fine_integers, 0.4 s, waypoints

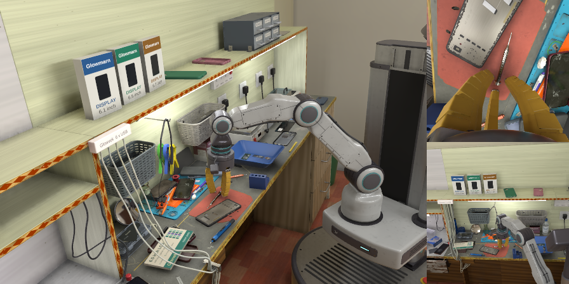R 503 -239 16, 7 -4 -100, 82 -57 8, 26. Camera 1126 675 682, -51 -76 -40, -81 58 -8
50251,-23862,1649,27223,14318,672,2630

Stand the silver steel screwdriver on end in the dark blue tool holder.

50253,-23855,1067,27313,14308,559,1349
